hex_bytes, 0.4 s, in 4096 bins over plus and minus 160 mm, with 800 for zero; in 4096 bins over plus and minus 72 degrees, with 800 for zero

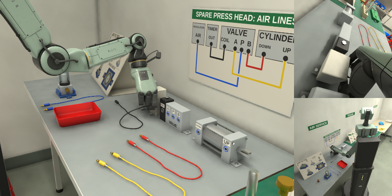R 8 418 1040, 0 98 22, 29 21 -93, 0, tips 19 42 128, 25 68 131, 8 54 76, -14 52 67. Base. Camera 455, 0 34 94, 100 0 0

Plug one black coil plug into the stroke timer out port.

800800800800800800E818297A68077EE86F7FD8007E287F8007D1871800800800
